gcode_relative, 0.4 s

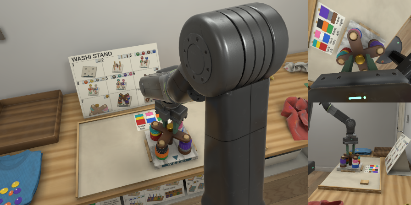R 504 8 138, 0 0 -100, -83 -55 0, 38. Base. Camera 19 176 741, 72 -16 -68, -25 -97 -3

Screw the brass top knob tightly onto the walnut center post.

G91 G1 X-0.4 Y-0.8 Z-0.5 A0.1 B0.0 C-1.0 S19.5
